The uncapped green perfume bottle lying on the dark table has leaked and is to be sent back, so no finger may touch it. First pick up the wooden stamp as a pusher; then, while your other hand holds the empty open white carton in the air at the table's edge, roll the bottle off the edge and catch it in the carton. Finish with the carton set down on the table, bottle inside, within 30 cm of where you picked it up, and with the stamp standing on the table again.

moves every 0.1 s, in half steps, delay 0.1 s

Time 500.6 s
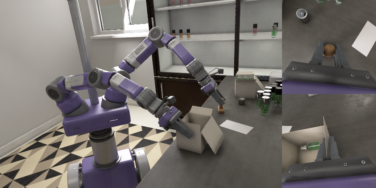C521 R540625443569557456446501416006e445580519 L596632522554581478463500407030e524549588

hold
R500504500498500501540 L500502500501500502532
hold
hold
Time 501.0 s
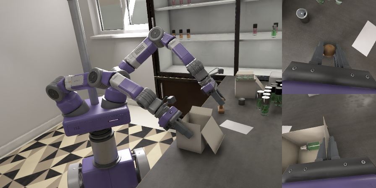C521 R540625443569557456446500416006e445580519 L595632522554582479463500407030e525549587

hold
hold
hold
hold
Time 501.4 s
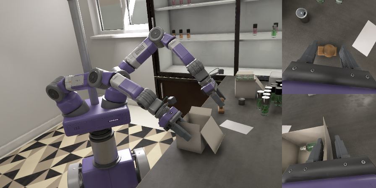C521 R540626443569557456446500416041e445580519 L596632522554582479463500407062e525549587

hold
R498496501 L500496500
R492492503 L497490502
R486486508 L492478503
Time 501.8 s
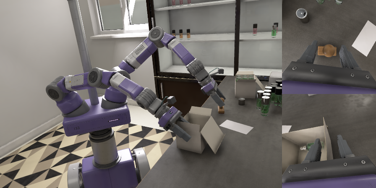C521 R540625443569557456446500416046e445579519 L595632522554582479463500407062e525549587

R480478513 L488466504
R473470518 L483452508
R466462521 L482436509
R461456524 L480430507
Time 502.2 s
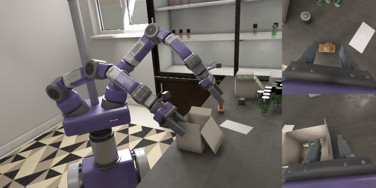C521 R535620447569557456446500416046e442569522 L592623523554582479463500407062e520544588

R456450528 L482432506
R457450530 L488442504e467472502
R460452527 L492458503e477484502
R467460520 L497478502e487490500
